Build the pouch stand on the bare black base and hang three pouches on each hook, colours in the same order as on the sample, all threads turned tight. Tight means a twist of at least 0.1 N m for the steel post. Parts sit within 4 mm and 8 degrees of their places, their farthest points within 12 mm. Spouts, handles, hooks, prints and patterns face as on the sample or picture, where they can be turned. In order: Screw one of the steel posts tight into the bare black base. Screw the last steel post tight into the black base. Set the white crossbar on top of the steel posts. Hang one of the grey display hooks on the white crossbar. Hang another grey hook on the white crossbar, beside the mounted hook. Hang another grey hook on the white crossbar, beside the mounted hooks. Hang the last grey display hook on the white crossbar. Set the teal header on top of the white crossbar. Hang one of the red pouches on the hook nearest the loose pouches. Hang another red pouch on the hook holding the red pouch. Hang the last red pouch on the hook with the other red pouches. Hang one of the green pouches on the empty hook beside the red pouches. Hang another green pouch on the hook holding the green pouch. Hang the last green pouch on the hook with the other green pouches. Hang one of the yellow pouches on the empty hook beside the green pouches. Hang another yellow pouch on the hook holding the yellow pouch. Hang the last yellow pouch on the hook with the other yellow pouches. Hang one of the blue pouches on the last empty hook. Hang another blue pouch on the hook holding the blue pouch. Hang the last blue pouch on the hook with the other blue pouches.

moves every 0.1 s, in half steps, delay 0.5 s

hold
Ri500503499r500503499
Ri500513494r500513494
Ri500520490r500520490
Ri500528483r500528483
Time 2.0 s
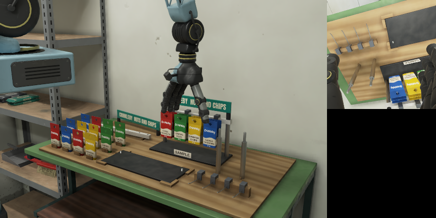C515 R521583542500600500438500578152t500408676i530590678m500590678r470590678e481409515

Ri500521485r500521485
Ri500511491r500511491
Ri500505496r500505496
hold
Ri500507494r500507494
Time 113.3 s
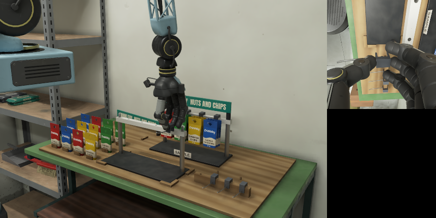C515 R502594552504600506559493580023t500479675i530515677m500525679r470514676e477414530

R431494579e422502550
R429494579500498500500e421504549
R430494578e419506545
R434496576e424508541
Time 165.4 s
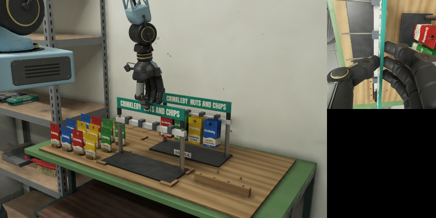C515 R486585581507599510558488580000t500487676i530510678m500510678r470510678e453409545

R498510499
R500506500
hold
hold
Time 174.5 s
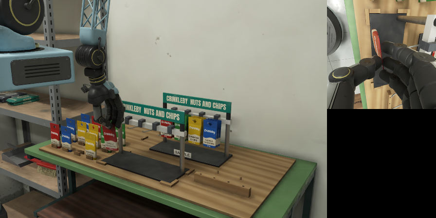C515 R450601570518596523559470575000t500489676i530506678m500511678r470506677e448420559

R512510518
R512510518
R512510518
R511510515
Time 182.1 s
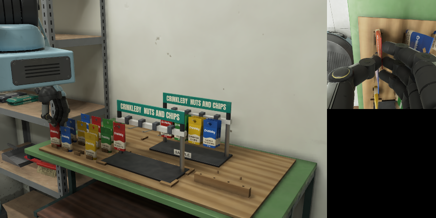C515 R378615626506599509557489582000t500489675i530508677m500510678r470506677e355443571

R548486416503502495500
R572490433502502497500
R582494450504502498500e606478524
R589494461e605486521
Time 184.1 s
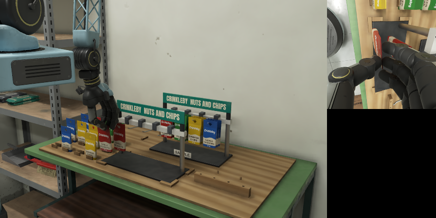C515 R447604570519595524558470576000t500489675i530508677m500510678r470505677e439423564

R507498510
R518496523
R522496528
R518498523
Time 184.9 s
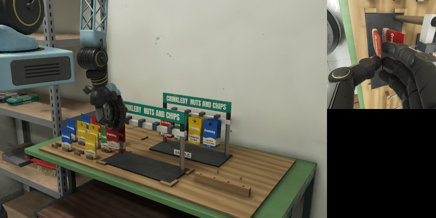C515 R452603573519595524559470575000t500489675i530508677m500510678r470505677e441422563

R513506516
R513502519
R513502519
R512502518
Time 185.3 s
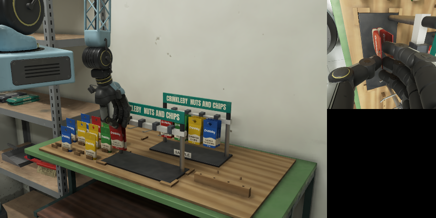C515 R456604577519595524559469575000t500489676i530508677m500510678r470505677e442422563

R509502511
R504500505
hold
hold
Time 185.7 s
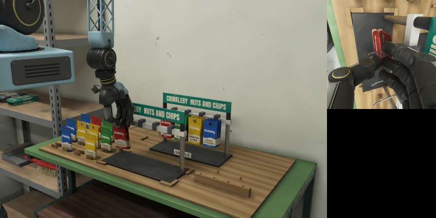C515 R458604581519595524559470575000t500489676i530507677m500510678r470505677e443423563

hold
hold
hold
hold
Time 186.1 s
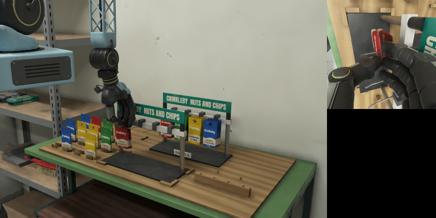C515 R460605583519595524559469575000t500489676i530507677m500510678r470505677e443424563

hold
R502500501
Rt500502499m500496498
R502498501t500501500i500500499m500499500
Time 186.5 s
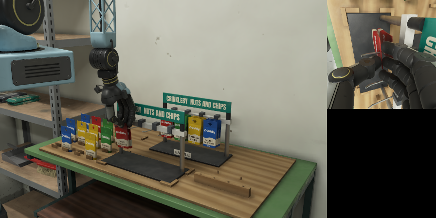C515 R460605583519595524559469575000t500489676i530507677m500510678r470505677e443424563

Rt500499500i500501500m500501500
Rr500501500
Rt500499500i500502501m500501500r500502500
Rt500499500i500502500
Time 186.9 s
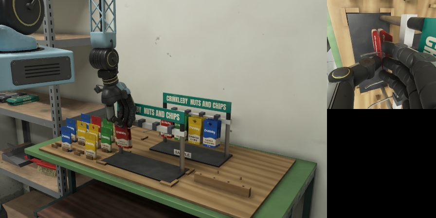C515 R460605583519595524559469575000t500489676i530507677m500510678r470505677e443424563

Rt500496500i500504500m500503500r500504500
Rt500494499i500507500m500505499r500508500
Rt500495500r500508501
Ri500505501r500506501
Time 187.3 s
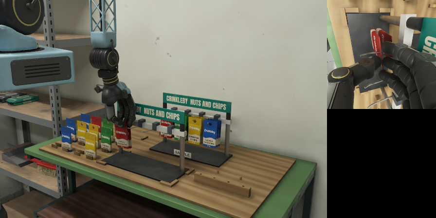C515 R460605583519595524559469575001t500487676i530508677m500512679r470506677e443424563

Rm500501500
hold
Rr500501500
hold
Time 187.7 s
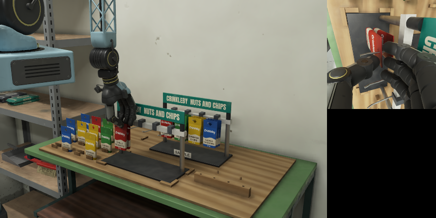C515 R460605583519595524559469575010t500483675i530514677m500516678r470513677e443424563

hold
hold
hold
hold
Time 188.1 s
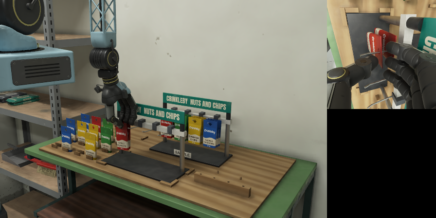C515 R460605583519595524559469575012t500482676i530516678m500517678r470515678e443424563

hold
R497476493
R488454489t500498500i500502500m500502500r500502500
R460454491500498500500t500496500i500504500m500503500r500504500
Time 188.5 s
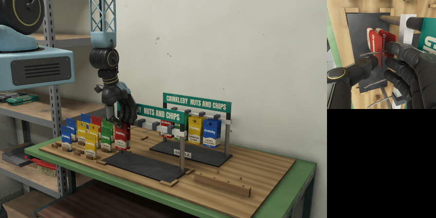C515 R460605583519595524559469575012t500482676i530516678m500517678r470516678e443424563

R433470501499498502500i500503500
R420486526496498502500
R418496550496498502500t500499500
R424500566496498502500
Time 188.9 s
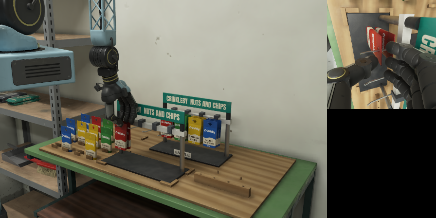C515 R459600582519595524559469575012t500482676i530516678m500517678r470516678e441419560

R432504574496498502500
R444508583498498503500
R456512589498498503500
R470516594496498502500
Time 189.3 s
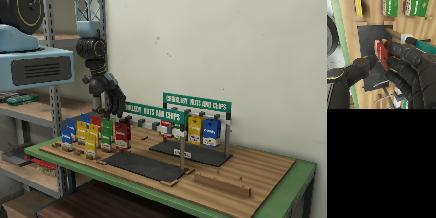C515 R443596587517596523558471576018t500478676i530519678m500519678r470520678e425415562

R478516597497498500500
R478518597499498502500
R479518598498498503500
R482518598
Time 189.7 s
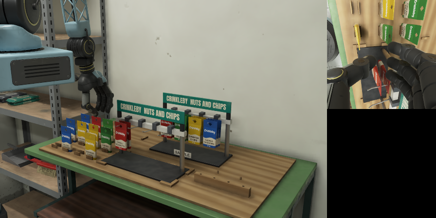C515 R430597605515597520558475578018t500478676i530519678m500519678r470520678e408418567

R482518598499496502500
R480520597499496502500
R482522590499498502500
R487532567499500502500
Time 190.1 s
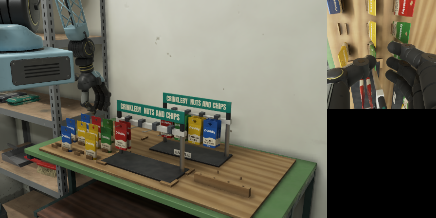C515 R425601626513598518557478579018t500478676i530519678m500519678r470520678e396428573

R493538541
R498528516
R500508503
hold
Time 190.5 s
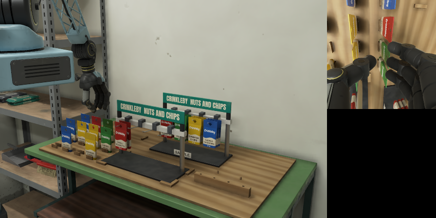C515 R421606647512598516556480581018t500478676i530519678m500520678r470520678e389440579

hold
R504510505494498505500
R507518510489498509500
R510524510490500507500
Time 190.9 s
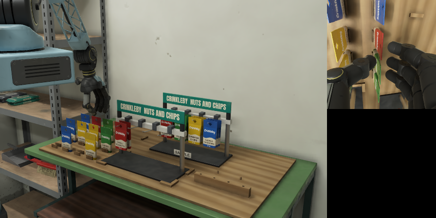C515 R420611653511598515556481581018t500478676i530519678m500520678r470520678e388448583

R505528503494500505500
R500528500
R501526498
R501518498
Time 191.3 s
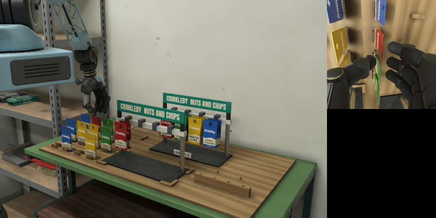C515 R421613654508599512556486582018t500478676i530519678m500520678r470520678e391450584

hold
hold
Rt500502500i500498500m500499500r500499500
Rt500505500i500495500m500496500r500496500
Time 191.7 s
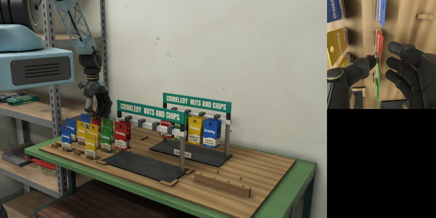C515 R421619654506599509556490582018t500478676i530519678m500520678r470520678e394456586

Ri500495500
Rt500505500i500495500m500496500r500496500
Rt500505500i500495500m500495500r500496500
Rt500505500i500495500r500496500
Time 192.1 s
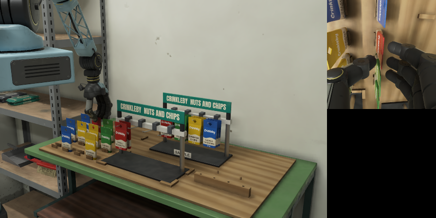C515 R421620654506599509556489582018t500478676i530519678m500519678r470520678e394456587

Rt500505500i500495500m500495500r500496500
Rt500505500i500495500m500495500r500496500
Rt500504500m500495500r500496500
Rt500500499i500499500m500499500r500496501
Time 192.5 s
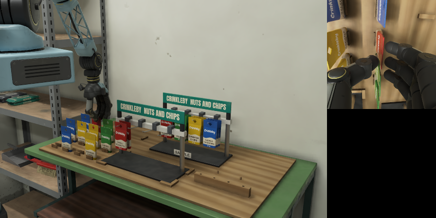C515 R421620654506599509556489582006t500485676i530512678m500514678r470515678e394456587

Rt500502499i500498499m500499499r500501500
Rt500505498i500497499m500497499r500500499
Rt500507498i500497499m500497499r500500499
R500494500
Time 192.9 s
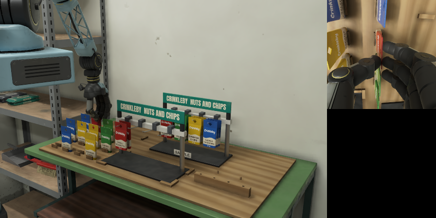C515 R421620654506599509556489582000t500488676i530509679m500510679r470510678e394456587

R500472500t500505498i500497499m500496499
R501448496
R497434476501500498500m500496498
R493430455502502497500
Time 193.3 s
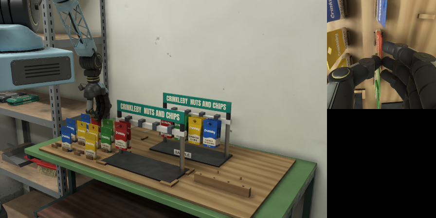C515 R421620654506599509556489582000t500489676i530508679m500510678r470510677e394456587

R487426442502502497500t500505498m500494498r500499500
R486422434502502497500
R488422430
R489422429502502497500
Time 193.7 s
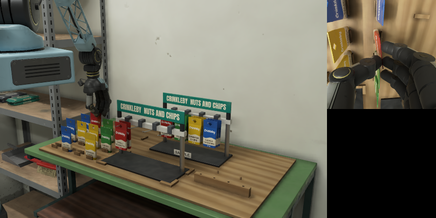C515 R421611652506599509556489582000t500490676i530507678m500511679r470509677e393448583

R492428425502502497500
R498436420502502497500
R507448411502502497500
R516462406502502497500
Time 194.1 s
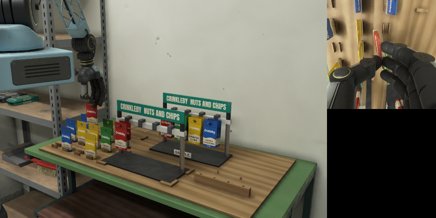C515 R418592637508599512557485581000t500490676i530507678m500511679r470509677e390429573

R522478403502502497500
R531492402
R537506403501502498500
R542518407502502497500
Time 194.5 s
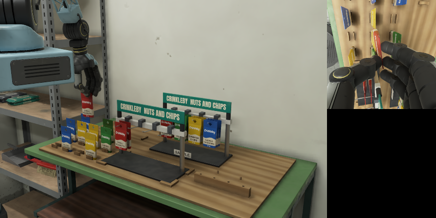C515 R418580621511598515558481580000t500490676i530507678m500511679r470508677e388411559

R546530415502502497500
R550540423502502497500
R556552432
R557560440503500500500e599546536
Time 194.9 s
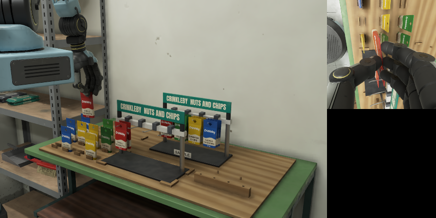C515 R425579598513597518558478578000t500490676i530507678m500511679r470508677e397403552

R558566443504502498500e597558540
R557566445504502498500e594566537
R549558452504502498500
R541546460
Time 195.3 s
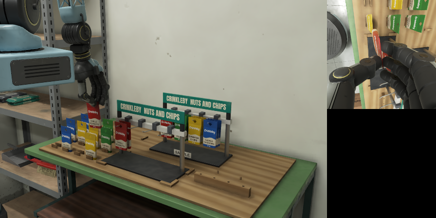C515 R436588581516597520558475577000t500490676i530507678m500511679r470508677e414406555

R523526477
R507508493
Rt500504498i500499500m500493497
R498500499501500498500
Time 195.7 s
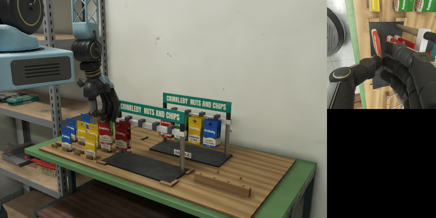C515 R447600572517596522559472576000t500490676i530507678m500511679r470508677e434419563

hold
hold
R511496515
R522494528
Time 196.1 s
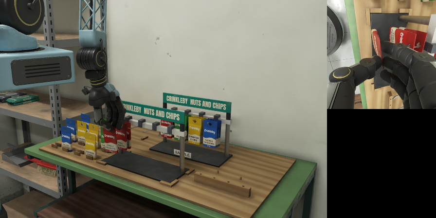C515 R450604569518596522559472576000t500490676i530507678m500511679r470508677e439422564

R522494528
R518498523
R515500520
R513504519
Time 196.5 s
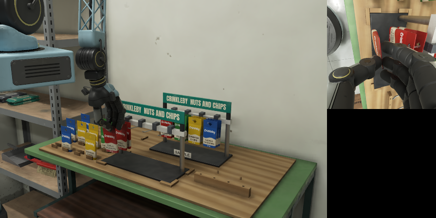C515 R451603570518596523559471575000t500489676i530507678m500510678r470508677e439422564

R513504519
R513500516
R507498510
hold
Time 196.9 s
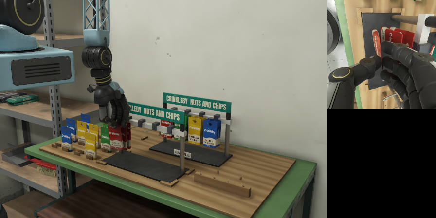C515 R455603576518596523559471575000t500489676i530507678m500510678r470508677e440422563

R500500500
hold
hold
R503500502
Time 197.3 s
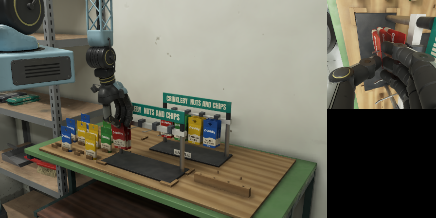C515 R457603579518596523559471575000t500489676i530507678m500510678r470508677e440422563

R504500505t500503499i500500499m500495498
R504498505t500501500i500500499m500498500
Rt500499500i500501500m500501500
Rr500501500
R501498498i500501500m500501499r500502500
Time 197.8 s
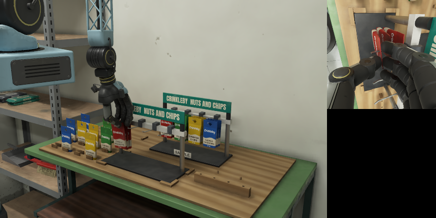C515 R457603579518596523559471575000t500489676i530507678m500510678r470508677e440422563

R500494497t500499499i500502500
R498490499t500497500i500503500m500503500r500504500
R498492499t500496500r500502500
Rt500498500i500503500m500502500
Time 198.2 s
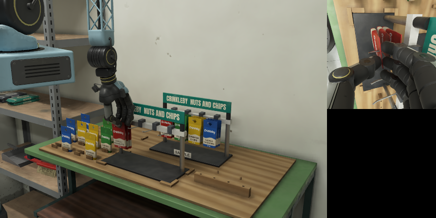C515 R458603580518596523559471575001t500488676i530507678m500512679r470509677e440422563

Ri500504500m500499500
Ri500503500r500501501
hold
hold
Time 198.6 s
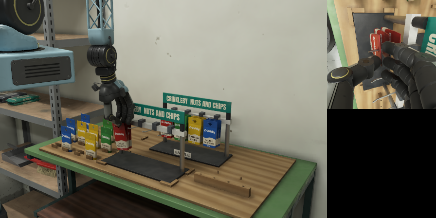C515 R457602580518596523559471575005t500486676i530510678m500514679r470512677e440420562

hold
hold
hold
hold
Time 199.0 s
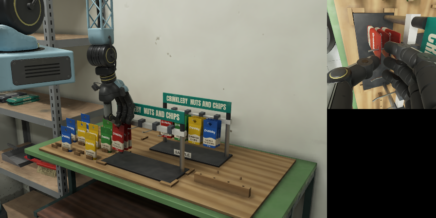C515 R457602580518596523559471575005t500485676i530513678m500513679r470513678e440420562

hold
hold
hold
hold
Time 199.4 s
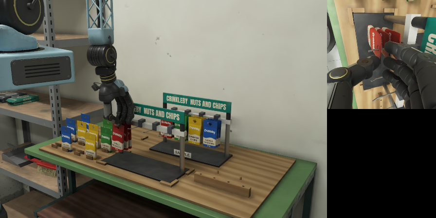C515 R457602580518596523559471575005t500485676i530513678m500513679r470513678e440420562

R492478487
R477458481t500498500i500501500m500501500r500502500
R450468504499498502500t500495500i500505500m500505500r500505500
R427494537496498502500t500493500i500506500m500506500r500506500
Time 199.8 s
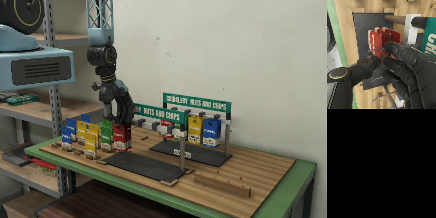C515 R457602580518596523559471575005t500485676i530513678m500513679r470513678e440420562

R421512566495496504500r500505500
R421518576495496504500t500497500
R430520578495496504500
R443524580495496504500
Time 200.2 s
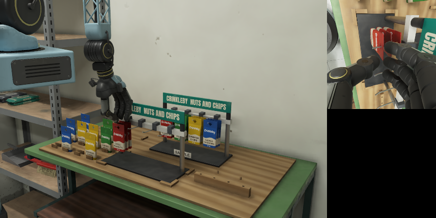C515 R452596578517596523559471576008t500484676i530514678m500514679r470515678e435415559

R484530584495496504500
R522536579495496504500
R539544555497496505500
R535546530
